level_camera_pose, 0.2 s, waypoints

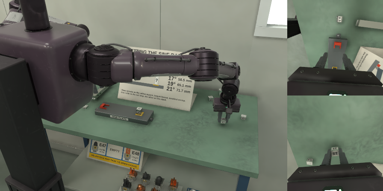R 356 713 987, 3 98 21, -99 0 11, 23. L -245 603 1125, 19 98 -8, 35 0 94, 50. Camera 744, -1 50 87, 100 3 0
R589678497503598521401500511023 L439651531519598492535500594050

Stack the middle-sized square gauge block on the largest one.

R577675499503598521401500514000
